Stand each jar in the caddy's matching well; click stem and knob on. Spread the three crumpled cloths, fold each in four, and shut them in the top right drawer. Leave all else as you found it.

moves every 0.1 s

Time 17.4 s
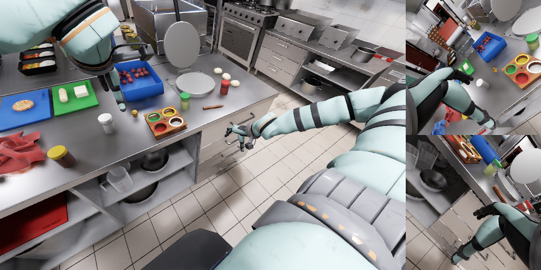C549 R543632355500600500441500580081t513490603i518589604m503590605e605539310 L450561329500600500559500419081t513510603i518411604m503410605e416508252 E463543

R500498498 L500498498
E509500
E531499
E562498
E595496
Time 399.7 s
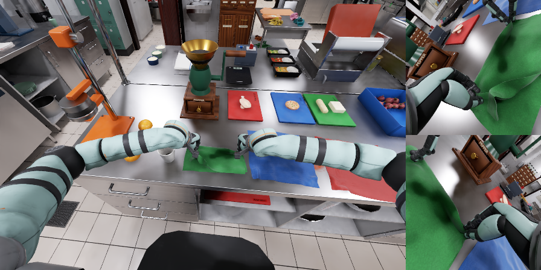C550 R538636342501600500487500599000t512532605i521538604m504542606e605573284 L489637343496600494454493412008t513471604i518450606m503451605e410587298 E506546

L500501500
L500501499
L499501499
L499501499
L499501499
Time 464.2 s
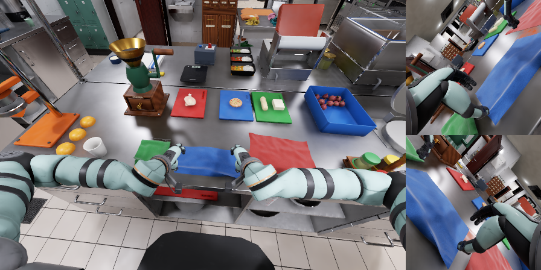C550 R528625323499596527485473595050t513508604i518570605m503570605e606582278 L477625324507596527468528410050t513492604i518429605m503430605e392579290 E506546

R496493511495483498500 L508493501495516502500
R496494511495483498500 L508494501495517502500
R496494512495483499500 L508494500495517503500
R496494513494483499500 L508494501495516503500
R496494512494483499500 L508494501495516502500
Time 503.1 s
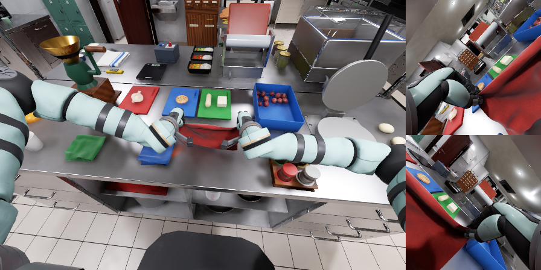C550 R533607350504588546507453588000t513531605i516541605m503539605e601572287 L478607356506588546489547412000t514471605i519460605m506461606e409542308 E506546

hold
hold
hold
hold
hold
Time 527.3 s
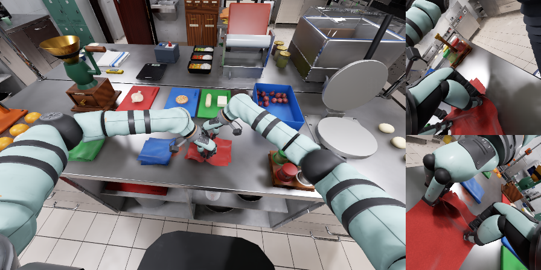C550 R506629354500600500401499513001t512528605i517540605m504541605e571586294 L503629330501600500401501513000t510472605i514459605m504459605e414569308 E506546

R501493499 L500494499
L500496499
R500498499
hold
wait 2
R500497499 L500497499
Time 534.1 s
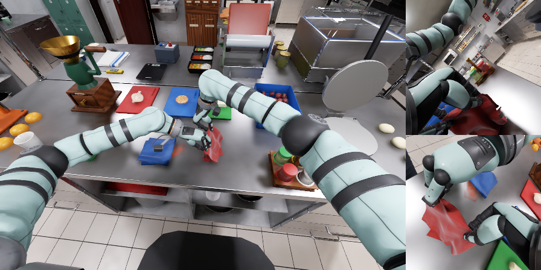C550 R504617354545589494412545512000t512528605i517540605m504541605e554566302 L501617331545589495412545511000t510472605i514459605m504458605e402584296 E506546

B500526500
B500532500
B500526500
B500513500
hold
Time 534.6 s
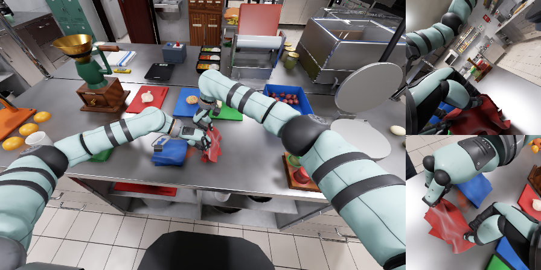C550 R506617354546588494412547512000t512528605i517540605m504541605e559566302 L503617331546589494412546511000t510472605i514459605m504458605e407583295 E506546

hold
hold
hold
hold
hold
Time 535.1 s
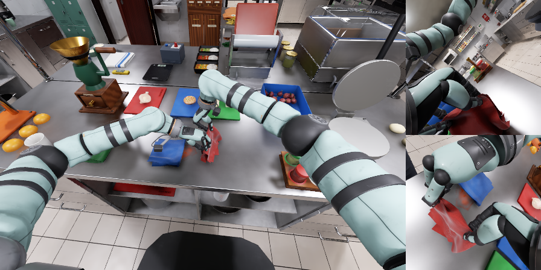C550 R503617354545589494412545512000t512528605i517540605m504541605e552566302 L500617331545589495411545511000t510472605i514459605m504458605e401584296 E506546

hold
hold
hold
R502498498
hold
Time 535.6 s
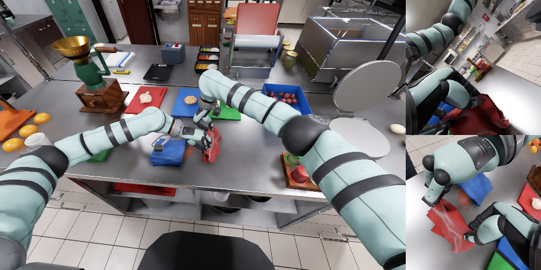C550 R504617354545589494412545512000t512528605i517540605m504541605e554566302 L501617331545589495412545511000t510472605i514459605m504458605e402583296 E506546

hold
hold
hold
R503497498500500499500 L503497499500500499500
R505495498500500497500 L505495498500500497500
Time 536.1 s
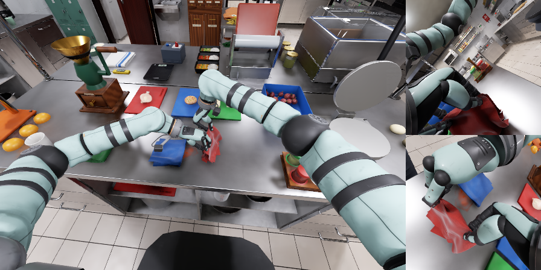C550 R504617354545589494412546512000t512528605i517540605m504541605e554566302 L501617331545589494412546511000t510472605i514459605m504458605e403584296 E506546

R508492498499500493500 L507491497499500495500
R510489497498500490500 L511488497499500493500
R512486497498500488500 L514486497499500491500
R515486497499500487500 L516486497499500489500
R518489496498500486500 L519489497499500489500
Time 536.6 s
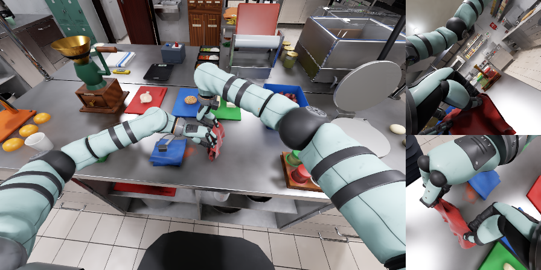C550 R510611353561579492422562510000t512527605i517540605m504541605e551560303 L508611330558581493420558511000t510472605i514459605m504458605e406589295 E506546

R521493496498500486500 L522494496498500489500
R522497496498500486500 L523498496498500490500
R522500495498500486500 L522501496499500490500
R521502495499500487500 L520502496499500491500
R518502496499500490500 L517501496499499493500
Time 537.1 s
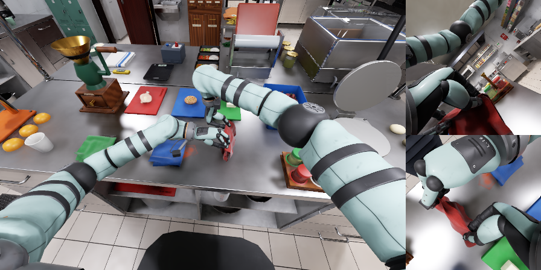C550 R522610351580560490441580508000t512527605i517540605m504541605e550559303 L519610328572569490432573509000t510472605i514459605m504458605e416599292 E506546

R513500497499500493500 L512500497500499495500
R509499497499500495500 L508499498500500497500
hold
hold
hold
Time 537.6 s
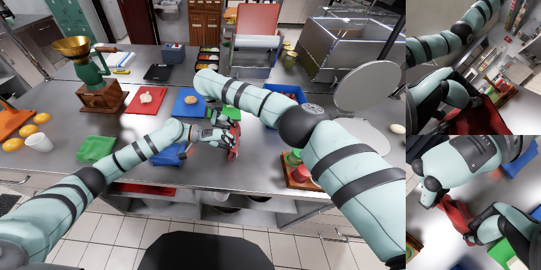C550 R526611351584553489447585507000t512527605i517540605m504541605e550559303 L523610328576565490436576508000t510472605i514459605m504458605e419602291 E506546

hold
hold
L500499499
hold
hold
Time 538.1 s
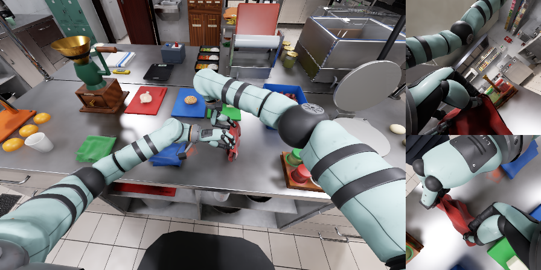C550 R526611351584553489447585507000t512527605i517540605m504541605e550559303 L523611328576565490436576508000t510472605i514459605m504458605e419602291 E506546

hold
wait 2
R499498499501500501500 L499498499500500501500
R497497499501500503500 L496497499501500502500
R494496499501500507500 L492496500501500505500
R490495500501500510500 L489495500501500508500e486481510
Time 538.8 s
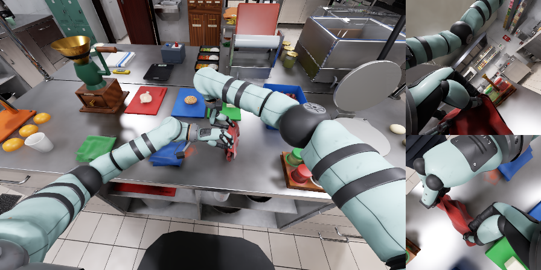C550 R524610351582556489444583507000t512527605i517540605m504541605e551559303 L521610328574567490434574509000t510472605i514459605m504458605e417600292 E506546

R487494500502500512500 L485495501501500510500
R485494500502500513500 L483494501502500511500
R485494500502500514500 L483494501502500512500
R485494500502500515500 L483494501501500512500
R485494501502500514500 L483494501501501512500
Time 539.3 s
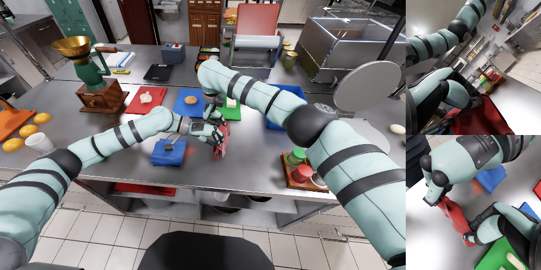C550 R515608352564576492424565510000t512527605i517540605m504541605e555560303 L511608329557582493419558510000t510472605i514459605m504458605e407587297 E506546

R485494501502500514500 L484495501502501512500
R486496501502500514500 L484496501502500512500
R486497500502500514500 L485497501501500512500
R485498500502500515500t503519493 L486499501501500512500
R486499500502500515500 L487500500502500512500
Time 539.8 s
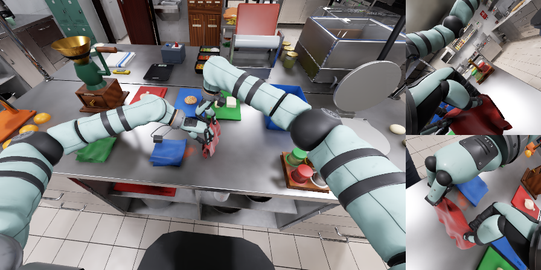C550 R506607353544589495411545512000t512527605i517540605m504541605e559563303 L502608331540592495409540512000t510472605i514459605m504458605e402574300 E506546

R486500501502500514500 L487499500502500512500
R486500501502500514500 L486499501502500512500
R487500500502500513500 L488500501501501511500
R489500500501500511500 L490500500501501509500
R492499499501500508500 L493499499501500507500
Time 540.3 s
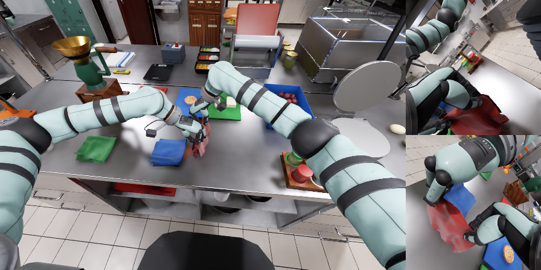C550 R498608355520598498403521513000t512528605i517540605m504541605e560569302 L494609332520598497403520513000t510472605i515460605m504459605e401565302 E506546

R496499499501500505500 L496498499501500504500e501491503
L499499499500500502500
hold
hold
hold
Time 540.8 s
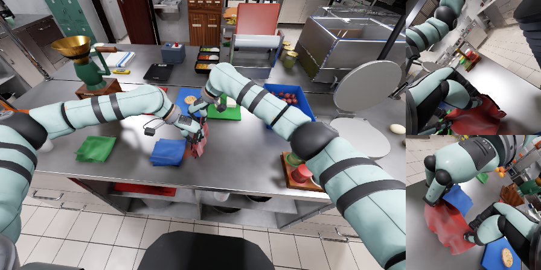C550 R495608355514599498402514513000t512528605i517540605m504541605e561570301 L492609332514599498402515513000t510472605i515460605m504459605e401563302 E506546

hold
hold
hold
hold
hold
